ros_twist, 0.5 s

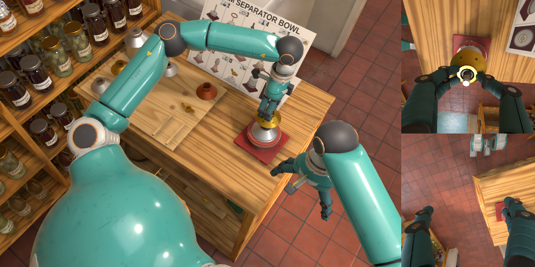R 386 -195 1075, 0 0 -100, 0 100 0, 126, tips 0 -75 146, 12 74 147, -12 74 147. L 562 47 979, -5 -4 -100, 97 22 -6, 28, tips 0 22 145, 12 -23 147, -12 -22 146. Base. Camera 16 -271 1814, 34 40 -85, 77 -64 0

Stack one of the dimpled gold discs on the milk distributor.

right_twist: {linear: {x: 0.000, y: 0.000, z: 0.000}, angular: {x: 0.00, y: 0.00, z: 0.00}}
right_gripper: {position: 0.126}
right_thumb: {thumb_x: 0.000, thumb_y: 0.000, thumb_z: 0.000}
right_index: {index_x: 0.000, index_y: 0.000, index_z: 0.000}
right_middle: {middle_x: 0.000, middle_y: 0.000, middle_z: 0.000}
left_twist: {linear: {x: 0.000, y: 0.001, z: -0.101}, angular: {x: 0.00, y: 0.00, z: 0.00}}
left_gripper: {position: 0.013}
left_thumb: {thumb_x: 0.000, thumb_y: 0.000, thumb_z: 0.000}
left_index: {index_x: 0.000, index_y: 0.000, index_z: 0.000}
left_middle: {middle_x: 0.000, middle_y: 0.000, middle_z: 0.000}
cmd_vel: {linear: {x: 0.000, y: 0.000}, angular: {z: 0.000}}
